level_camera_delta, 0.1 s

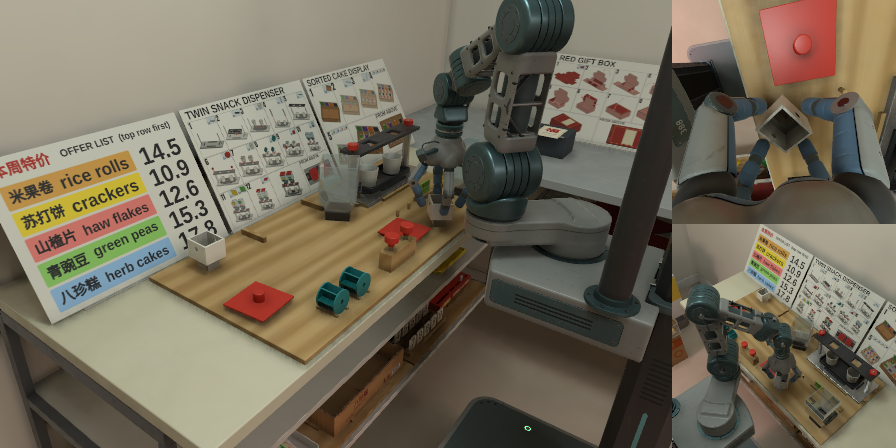R 257 534 1178, 0 100 -1, 0 1 100, 68, tips 0 -43 157, 43 0 157, 0 43 158, -44 0 157. Base. Camera 607, 1 45 89, 100 -2 0

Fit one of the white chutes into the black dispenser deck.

R501511500500500500499i500500500m500500500r500500500 B500500500
